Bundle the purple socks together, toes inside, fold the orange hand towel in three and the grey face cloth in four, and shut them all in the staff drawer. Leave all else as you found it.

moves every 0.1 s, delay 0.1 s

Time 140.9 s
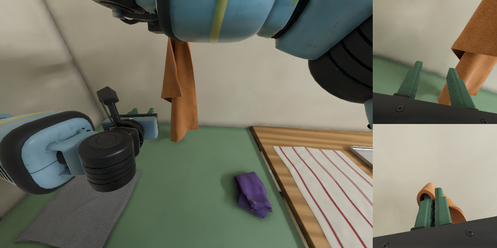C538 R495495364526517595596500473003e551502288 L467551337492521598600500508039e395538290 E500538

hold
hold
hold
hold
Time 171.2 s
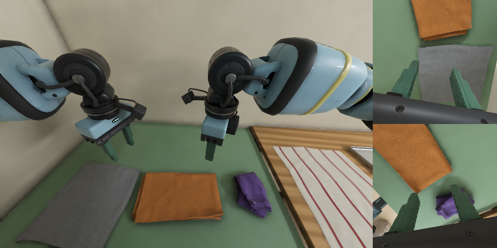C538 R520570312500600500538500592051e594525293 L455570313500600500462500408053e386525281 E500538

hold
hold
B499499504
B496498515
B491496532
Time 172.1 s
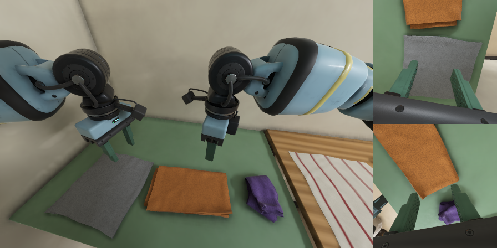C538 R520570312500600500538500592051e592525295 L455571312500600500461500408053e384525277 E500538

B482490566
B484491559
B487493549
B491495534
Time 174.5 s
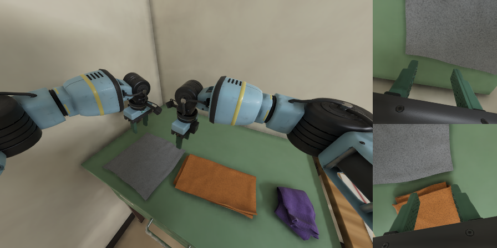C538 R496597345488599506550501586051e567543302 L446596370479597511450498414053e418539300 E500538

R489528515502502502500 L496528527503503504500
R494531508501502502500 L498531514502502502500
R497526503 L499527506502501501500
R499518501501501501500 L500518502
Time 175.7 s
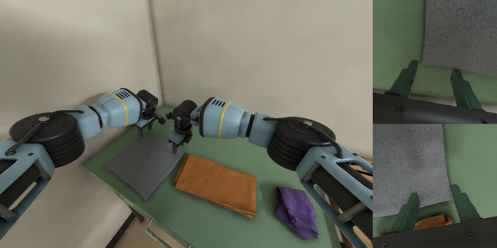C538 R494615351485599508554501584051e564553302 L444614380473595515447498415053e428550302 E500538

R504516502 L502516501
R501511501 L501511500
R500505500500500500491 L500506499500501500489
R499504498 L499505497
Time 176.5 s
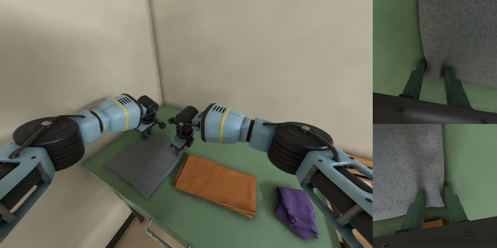C538 R494619350484598508553502585021e564555302 L444618378473595516447499415021e426551302 E500538

R498503496500500499490 L497504496500500500490
R497504496 L496504495
R497504496500500499494 L496504496500500500494
R496503495500500500494 L496503495500500500494
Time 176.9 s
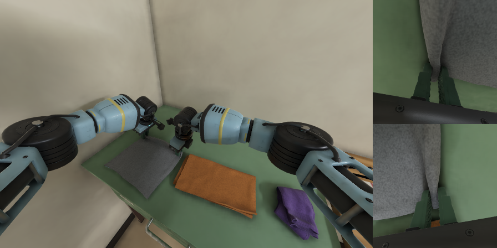C538 R493619348485598508553501585006e564555302 L443618377473595516446499416010e422551301 E500538

R497503496 L496504495499500500495
R498503497 L497504497499500500495
hold
R499503499500500499490
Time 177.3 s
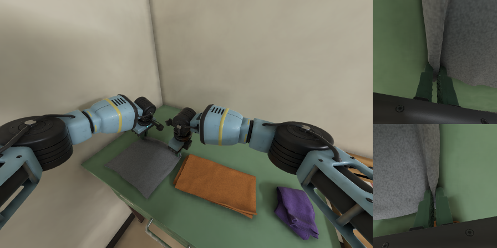C538 R492619347484598509554501584005e565555302 L442618375473595516446499416008e420550301 E500538

hold
hold
hold
R498495496 L496495496
R495486492 L493486491
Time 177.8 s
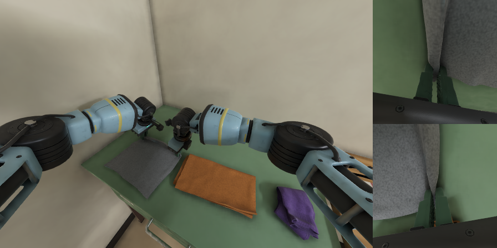C538 R492619347485599509554501584004e564555302 L442618375473595516446499416008e419550301 E500538

R491474487 L490474487
R489466482 L489466482
R488465478 L486465478
R486469475 L484469476
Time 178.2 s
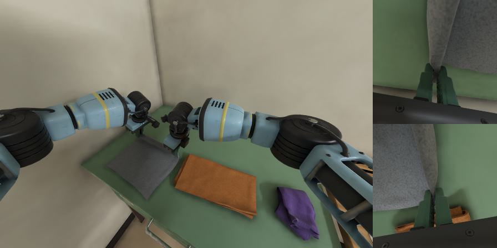C538 R488607341485598509554500584004e565547302 L438606369473595516446499416008e407541297 E500538

R484475474 L483475474
R483482473 L482481473
R483493473 L482492472
R483504472 L482504472
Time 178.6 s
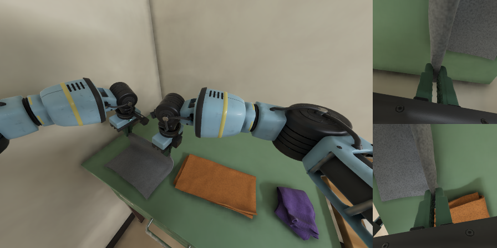C538 R481598329485598509554500584004e562543302 L430596358473595516446499416008e394536289 E500538

R483515472 L482516472
R484522473 L483523473e477505483
R486525477 L485526476
R488525481 L488526480
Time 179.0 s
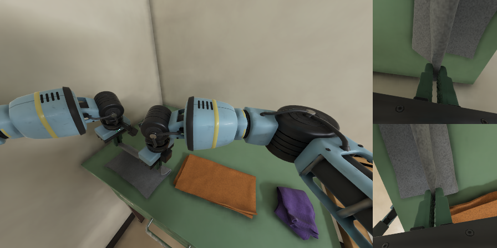C538 R474605318485598509554500584004e557547302 L423604346473595516446499416008e384539283 E500538

R491527484 L490527484
R492523488500500501531 L492522489500500500528
R495517492 L495517492
R497511495 L497512494
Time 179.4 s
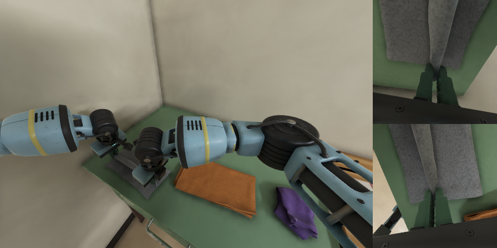C538 R470616312485598509554501584018e554552301 L419615340473595516446499416022e380544279 E500538

R499505497 L499506497
R500502499
hold
hold
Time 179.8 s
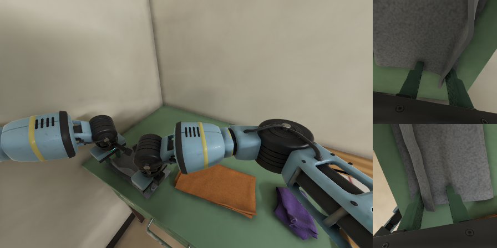C538 R469618311484598509554501584035e554553301 L418617339473595516446499416036e379544279 E500538

hold
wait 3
L500500501
hold
hold
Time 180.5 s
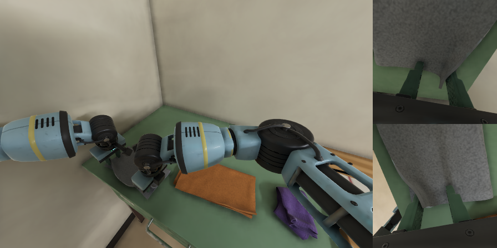C538 R469618311484598509554501584035e554553301 L418617339473595516446499416036e380544279 E500538

hold
R497499495 L497499495
R494497490 L494497490
R489492483 L489491483
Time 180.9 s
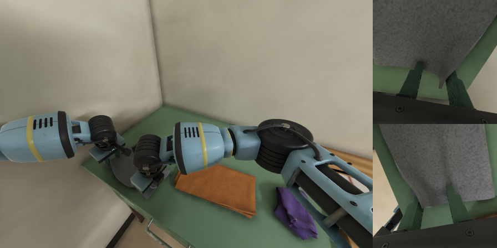C538 R468617309484598509554501584035e552553301 L417616337473595516446499416036e378544277 E500538

R487485479500499499500 L487486479500499499500
R488473481499496498500 L488482482500494499500
R494464486499494498500 L493479488501488498500
R507464494499492498500 L498478493501485497500
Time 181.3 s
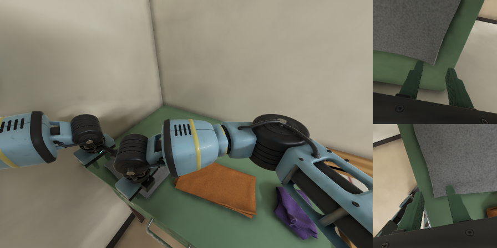C538 R464607301486599508549500587035e548547301 L413609330474595514454501411036e372542271 E500538

R521469499499491497500 L501478495501483496500
R536478503499491497500 L506483496501482496500e502492502
R546485505499492497500e542487503 L512486496501482497503e504492506
R551489507499493497500 L519491494501482497500e508494509
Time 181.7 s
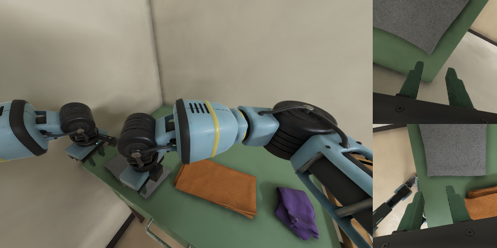C538 R477595301489599505538500593035e560540301 L415600327476597509479504402039e372538270 E500538

R550488507500492498500 L525495494502482496500e511496512
R551491506499492497500 L529502492501482496500
R551489507499492497500 L531501492501482496505
R551489507499493497500 L532501492501482497500
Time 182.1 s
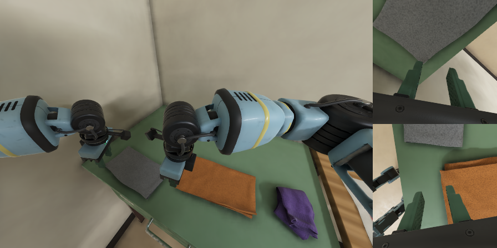C538 R499591304492600503527499596035e580538300 L427600324480598506506507400044e377538276 E500538

R551489506500493497500 L533502492501482497500
R551490506500492497500 L533502492502483496500
R551490507499492497500 L532502492502482496504
R550489507499493497500 L532501493501482496500e515498513
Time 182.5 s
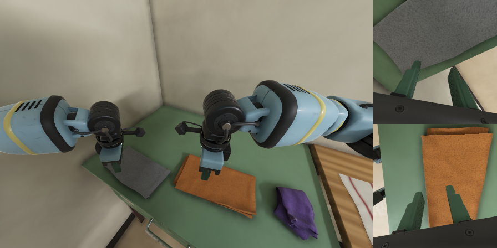C538 R521587307496600501515499599035e599537293 L441601321483599503533509406048e383539282 E500538

R550489507499493497500 L532502493501482496503
R550489506499492497500e535495477 L532501493502482496500
R547490506500493498500e533496476 L532502492502483496500
R537492505500494498500 L533501492501483496500
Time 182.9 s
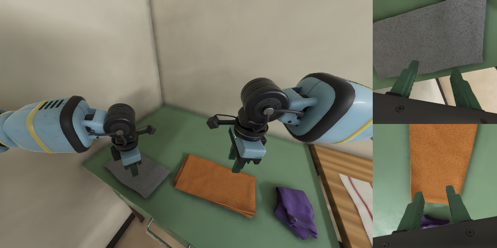C538 R543582309499600501504499600035e615535283 L455601318489599502557508418051e391539288 E500538

R525496503499496498500 L532502493501482496504
R512497502 L530502495502482496500
L528507494501483496500
L520515495501485497500e512506507
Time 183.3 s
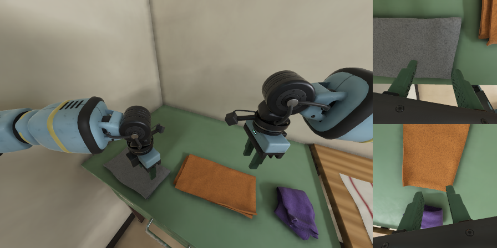C538 R550580310500600500501500600035e619535280 L469603315494600501577506436055e399540293 E500538

L511523498501488497500
L505523499501491498500
L501518500501494499500
L500509500
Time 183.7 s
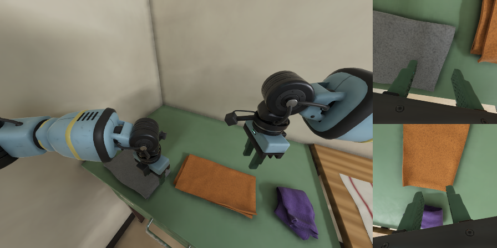C538 R550580310501600500501500600035e619535280 L472612314496600502585504448055e401545294 E500538

hold
hold
hold
L499503500
L499510500
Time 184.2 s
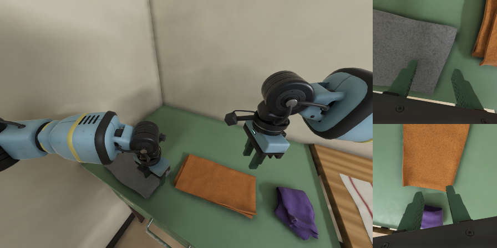C538 R550580310501600500501500600035e619535280 L472613314497600503586504448055e400545294 E500538

L498515500
L499516500
L499514499
L500508500
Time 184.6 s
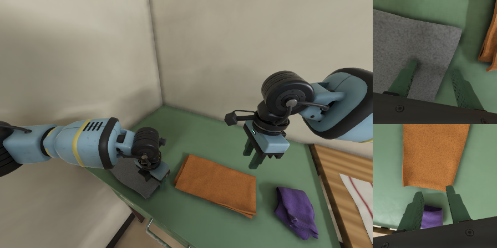C538 R550580310501600500501500600035e619535280 L471619314496600503585504448055e400549294 E500538

L499504500500500500490
L497503501
L495503502499500499482
L495503503
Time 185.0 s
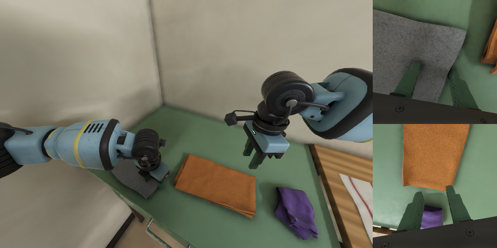C538 R550580310501600500501500600035e619535280 L470619315496600503586505448034e399549293 E500538

L496503502499500499490
L495503503
L495503502499500500490
L494503503499500500490
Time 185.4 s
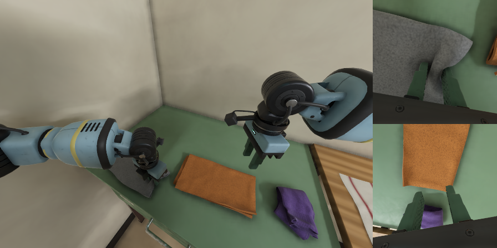C538 R550580310501600500501500600035e619535280 L468619316496600503586504448015e398549293 E500538

L494503502499500500492
L494503503500500500493
L495503503500500500495
L497503501500500500495
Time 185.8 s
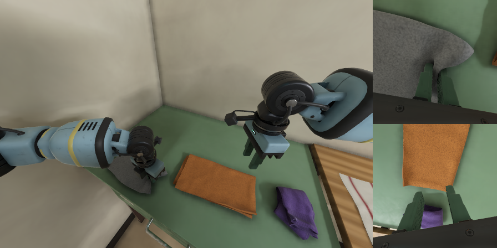C538 R550580310501600500501500600035e619535280 L466619317497600503585504448009e397549292 E500538

L498503500500500500495
hold
L499503500499500500500
hold
hold
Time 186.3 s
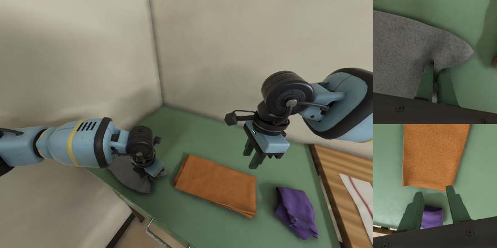C538 R550580310501600500501500600035e619535280 L466619317497600502585504448008e396549292 E500538

hold
hold
L496494503
L491486505
L486475509
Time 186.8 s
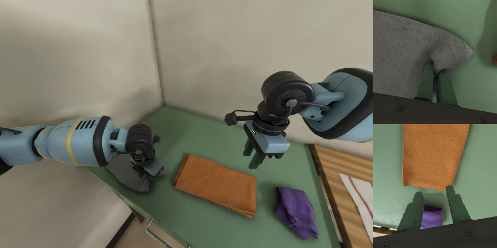C538 R550580310501600500501500600035e619535280 L464616318497600502585504448007e395547291 E500538

L482467511
L479466513
L475468515
L473473516
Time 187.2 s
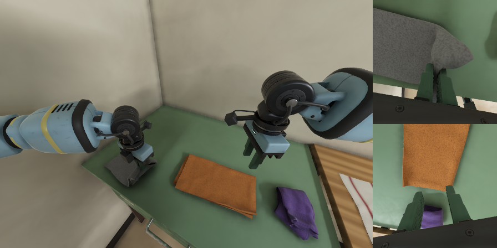C538 R550580310501600500501500600035e619535280 L455602324497600502585504448007e389541287 E500538

L473479517
L473490517
L471500518e490499492
L471512518e490503492
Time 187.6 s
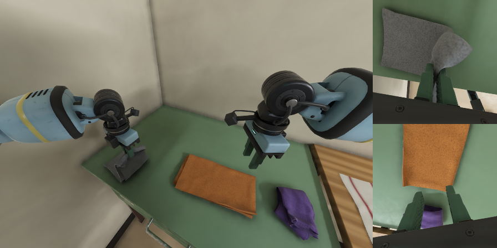C538 R550580310501600500501500600035e619535280 L443597331497600502585503448007e384539283 E500538

L472520518
L475525516
L478526513
L483526510
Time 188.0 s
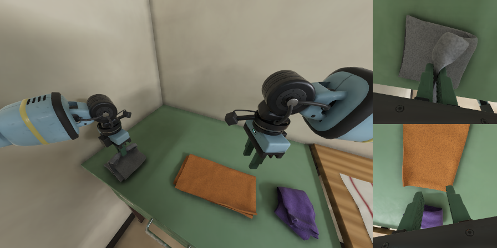C538 R550580310501600500501500600035e619535280 L432606338497600502585503448007e382543281 E500538

L487524508501500500529
L491519506
L494513503
L498506501
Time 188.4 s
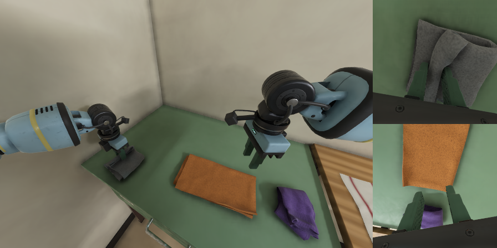C538 R550580310501600500501500600035e619535280 L428615340497600502585504448036e381547281 E500538

hold
hold
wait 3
L496497503
L491492506
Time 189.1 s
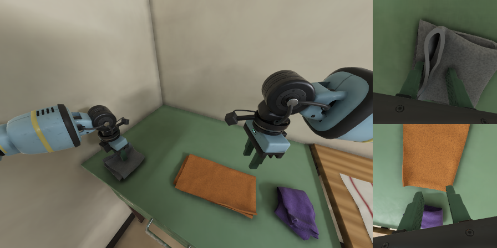C538 R550580310501600500501500600035e619535280 L428615341497600502585504448036e381547280 E500538

L486486509
L483480510500499500500
L486469508500493500500
L493460503499488499505e499481498
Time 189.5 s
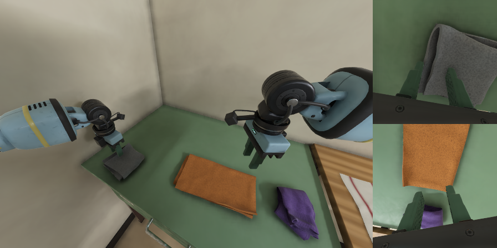C538 R550580310501600500501500600035e619535280 L421608344497600502586504450036e380544279 E500538

L505460492499486499500
L515465481499486499509
L522469473499486499500
L525472470499486499506
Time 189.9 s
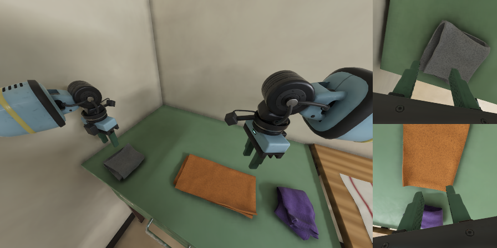C538 R550580310501600500501500600035e619535280 L425591339499600501595502469047e378537277 E500538

L527473469499487499500
L526474470499488499500
L520481476499490500500
L514488484499493500500
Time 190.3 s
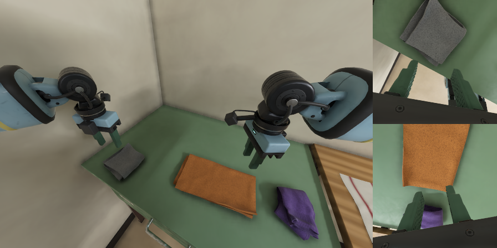C538 R550580310501600500501500600035e619535280 L436580327500600500599500487053e378532276 E500538

L507494492
L502498498500499499503
L500500500
hold
